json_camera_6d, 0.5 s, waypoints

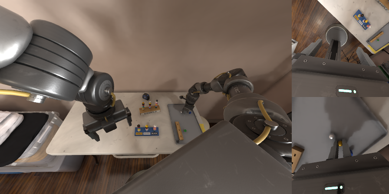R 359 140 908, 0 68 73, 63 -57 53, 14. L -117 120 364, 0 68 73, 88 -35 32, 110. Base. Camera 778, 0 -68 -73
{"right": {"position": [0.359, 0.140, 0.908], "rotation": [-0.780, -0.458, 0.427, 0.626, -0.572, 0.530], "gripper": 0.014}, "left": {"position": [-0.117, 0.120, 0.364], "rotation": [-0.473, -0.645, 0.600, 0.881, -0.346, 0.322], "gripper": 0.110}, "base": [0.000, 0.000, 0.000]}

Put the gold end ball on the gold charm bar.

{"right": {"position": [0.350, 0.111, 0.871], "rotation": [-0.806, -0.433, 0.404, 0.592, -0.591, 0.547], "gripper": 0.000}, "left": {"position": [-0.117, 0.120, 0.364], "rotation": [-0.473, -0.645, 0.601, 0.881, -0.346, 0.322], "gripper": 0.110}, "base": [0.000, 0.000, 0.000]}
